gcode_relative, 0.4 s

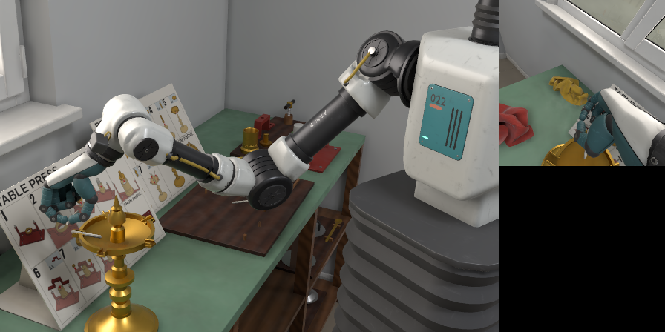R 570 -398 269, 12 18 -98, 76 -65 -3, 0, tips 18 37 107, 20 52 107, 7 45 64, -10 42 57, -22 41 52. Base. Camera 887 541 834, -55 -72 -41, -81 59 5

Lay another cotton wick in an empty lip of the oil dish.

G91 G1 X-22.0 Y62.0 Z-6.9 A1.8 B-1.6 C-3.2 S0.0
